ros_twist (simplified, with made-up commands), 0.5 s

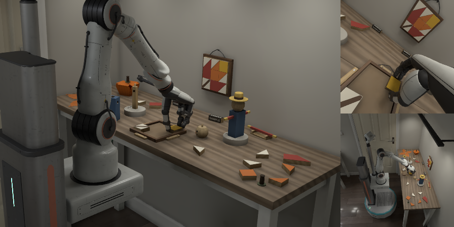R 562 123 837, 0 0 -100, 100 -2 0, 54, tips 21 28 177, 34 104 178, 9 104 178, -14 61 80, -31 60 73. Base. Camera -748 -1155 1499, 67 67 -32, 71 -70 3

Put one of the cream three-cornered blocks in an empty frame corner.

twist: {linear: {x: -0.011, y: -0.030, z: 0.062}, angular: {x: 0.02, y: -0.10, z: -0.07}}
gripper: {position: 0.055}
thumb: {thumb_x: 0.000, thumb_y: 0.000, thumb_z: 0.000}
index: {index_x: 0.000, index_y: 0.002, index_z: 0.000}
middle: {middle_x: 0.000, middle_y: 0.002, middle_z: 0.000}
ring: {ring_x: -0.002, ring_y: -0.001, ring_z: 0.019}
little: {little_x: 0.002, little_y: -0.007, little_z: 0.016}
cmd_vel: {linear: {x: 0.000, y: 0.000}, angular: {z: 0.000}}
